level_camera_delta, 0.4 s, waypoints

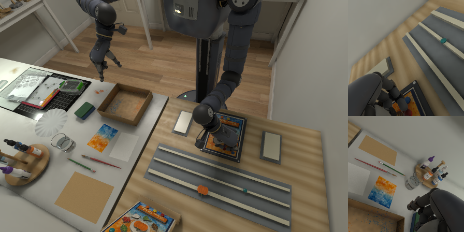R -337 463 566, 0 100 0, -60 0 -80, 65, tips 15 -8 124, 15 99 126, 6 44 74, -10 40 66, -21 39 59. L 146 676 268, 2 100 -1, -93 2 37, 2, tips 17 -34 106, 18 -58 108, 6 -44 67, -10 -41 60, -21 -41 55. Base. Camera 705, -9 83 55, 99 11 0

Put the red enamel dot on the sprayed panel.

R500500500500500500501t500501500i500504499m500500500r500500499l500500500 L549501595501500500498t501496498i501505498m500499497r500499497l500500498
